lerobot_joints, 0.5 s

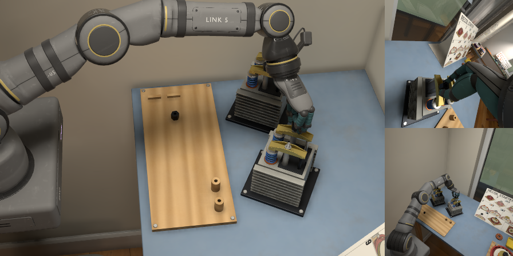R joints -24 65 -34 40 -6 73 83, 651 16 167, 0 0 -100, 31 -95 0, 9, tips 13 24 105, 13 55 105, 6 38 53. Torso joints 580. Base. Camera 355 -720 1071, 8 64 -77, 99 -12 0
{"j1.pos": -23.6, "j2.pos": 65.3, "j3.pos": -34.5, "j4.pos": 39.6, "j5.pos": -5.8, "j6.pos": 73.2, "j7.pos": 82.7, "grip.pos": 12, "thumb_x.pos": 12.7, "thumb_y.pos": 24.1, "thumb_z.pos": 104.5, "index_x.pos": 12.9, "index_y.pos": 54.6, "index_z.pos": 105.1, "middle_x.pos": 5.7, "middle_y.pos": 37.5, "middle_z.pos": 52.7, "t1.pos": 579.7, "forward.pos": 0.0, "left.pos": 0.0, "turn_left.pos": 0.0}

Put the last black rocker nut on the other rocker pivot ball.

{"j1.pos": -23.5, "j2.pos": 65.2, "j3.pos": -34.4, "j4.pos": 39.7, "j5.pos": -5.7, "j6.pos": 73.1, "j7.pos": 82.7, "grip.pos": 18, "thumb_x.pos": 12.9, "thumb_y.pos": 20.1, "thumb_z.pos": 104.6, "index_x.pos": 12.9, "index_y.pos": 58.6, "index_z.pos": 105.1, "middle_x.pos": 5.7, "middle_y.pos": 36.7, "middle_z.pos": 61.4, "t1.pos": 579.7, "forward.pos": 0.0, "left.pos": 0.1, "turn_left.pos": 0.0}
